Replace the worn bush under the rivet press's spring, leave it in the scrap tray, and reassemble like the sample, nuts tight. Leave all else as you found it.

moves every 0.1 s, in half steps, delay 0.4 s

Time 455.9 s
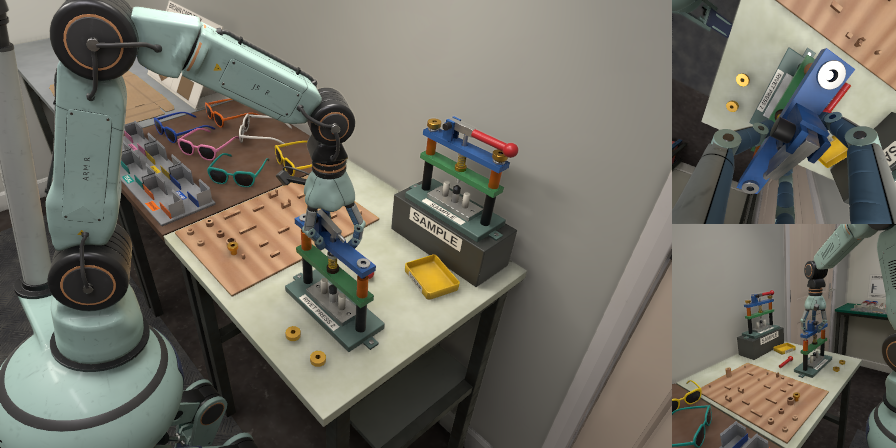C538 R498658436500600500578500562055t500480649i536524649m464524650e422558419

R500478500
hold
hold
R500494500
hold
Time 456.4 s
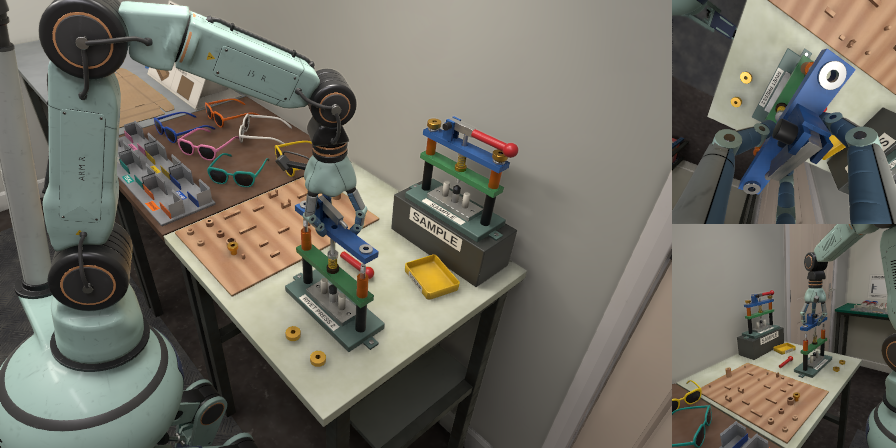C538 R498650437500600500578500563055t500481649i536525650m465525650e419557418

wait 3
R494494504502500501500
R488492511503500499500
R479490519503500497500
R472488527503502497500
R465490537503502497500
R462490547503500497500
R456492557503500499500
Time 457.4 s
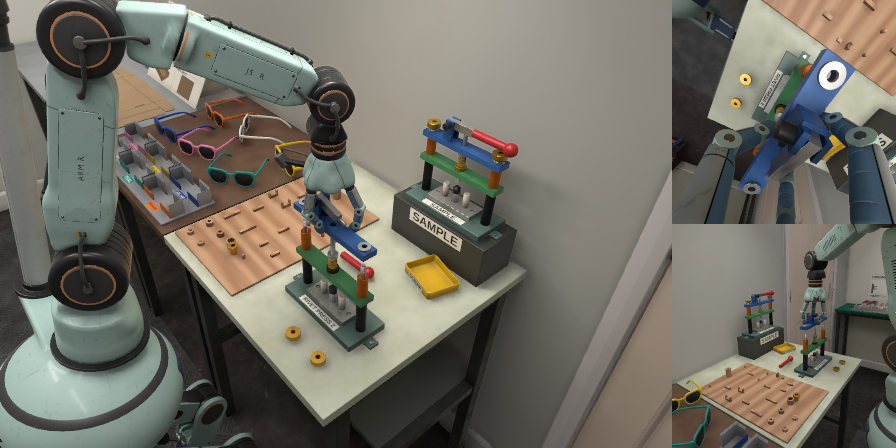C538 R497649438501600501578499563055t500481649i536525650m465525650e416556418

R455494568
R450496578
R448498584
R447498586
R447498586
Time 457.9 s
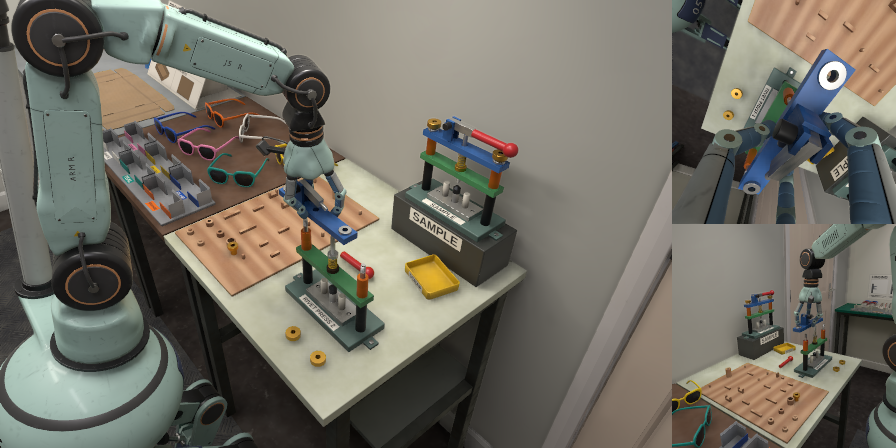C538 R487648451503600503579496562055t500481649i536525650m465525650e410555415

R447502588
R452510585
R456526585
R464542581
R470558574
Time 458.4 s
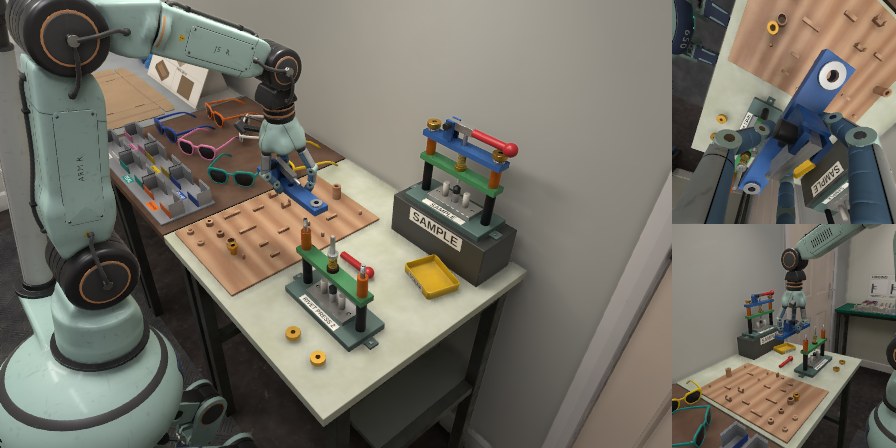C538 R474649471503600503579496562055t500481649i536525650m465525650e411555416

R475568570
R479568565
R479570565
R480572561
R482574555
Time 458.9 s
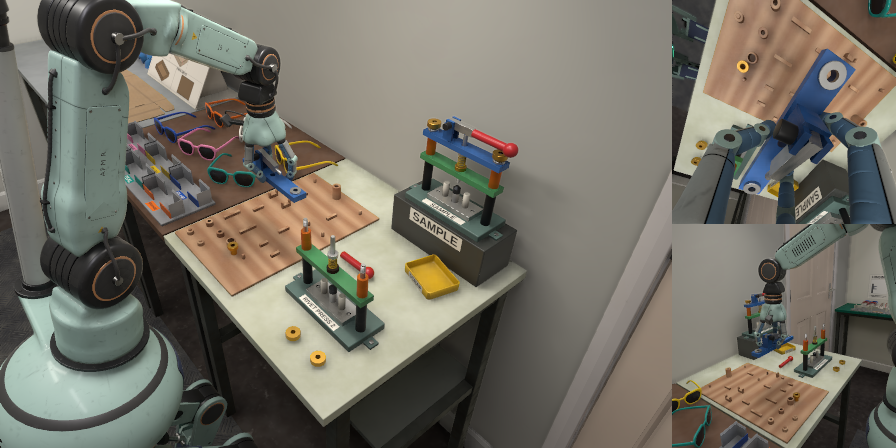C538 R463659494503600503579496562055t500481649i536525650m465525650e419558426

R488572538
R491568520
R498556508
R500542500
R501530498
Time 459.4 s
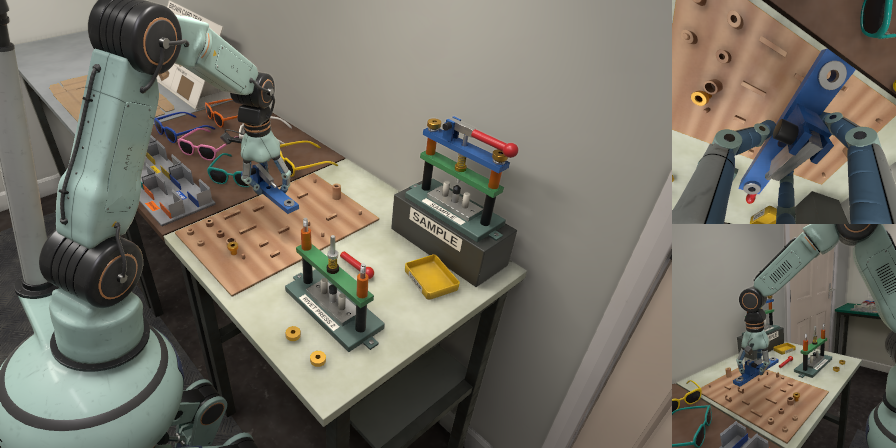C538 R458679511503600503579496562055t500481649i536525650m465525650e426567444

R501518498501502498500
R501510498
R500504500
hold
hold
